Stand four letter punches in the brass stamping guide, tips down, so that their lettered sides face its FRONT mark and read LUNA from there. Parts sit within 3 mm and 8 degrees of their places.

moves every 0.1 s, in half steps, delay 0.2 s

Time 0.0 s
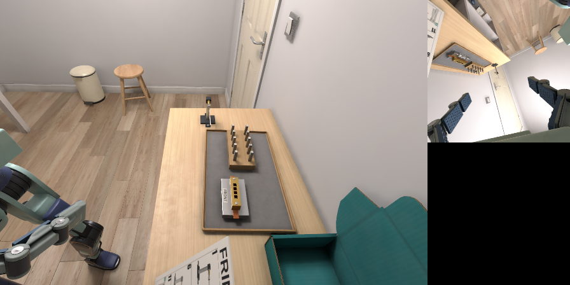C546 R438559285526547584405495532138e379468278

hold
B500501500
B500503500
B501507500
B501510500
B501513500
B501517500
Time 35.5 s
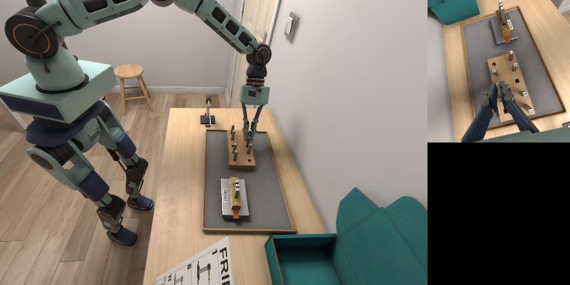C546 R536622387499590455400500502009e459520423

R495412487
R485418462e475438476
R478434435500500500500
R470458414
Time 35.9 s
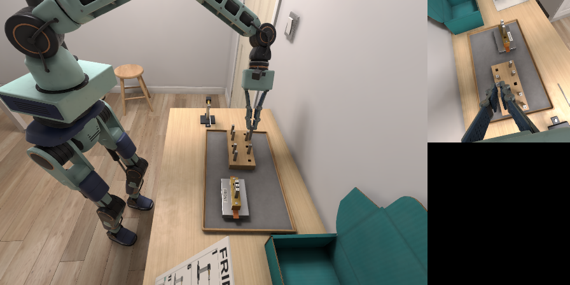C546 R535606385500590455400500502009e456511422

R465478403
R465488399498500500500
R465492399
R462492397
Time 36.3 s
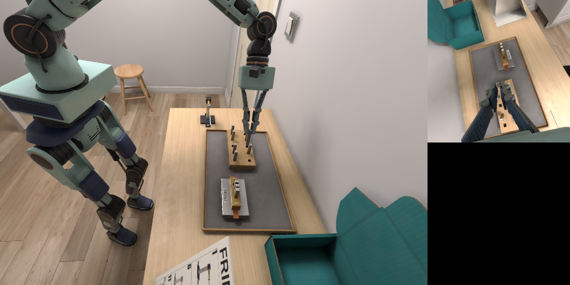C546 R528598366500590456400500502009e451499414

R466500405
R471516422
R481534444
R491552471
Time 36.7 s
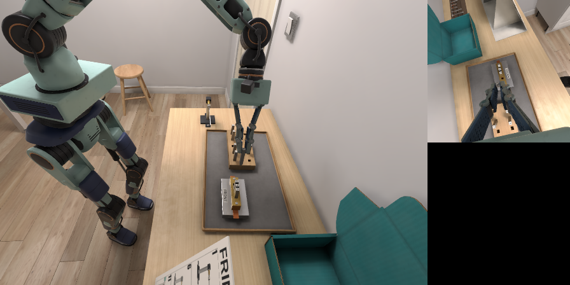C546 R520598345500589455400500502009e449494405

R496556489
R499546496
R500528498
R500514500
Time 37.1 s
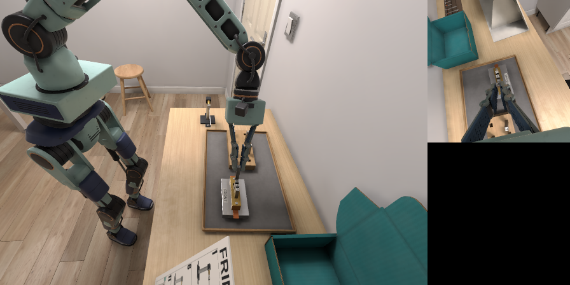C546 R519609339499589455400500502009e453499402

R500504500
hold
hold
hold
R500500500
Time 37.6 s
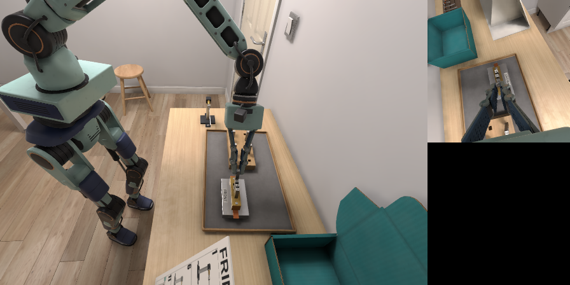C546 R519611339499589455400500502009e453500402

R498502500
R498504500
R498506500
R500508500
R500510500
R500510500
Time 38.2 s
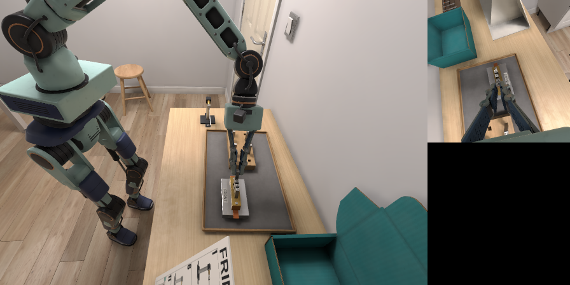C546 R518612339499589455400500502009e454500402

R500510500
R500510500
R500512500
R500512500
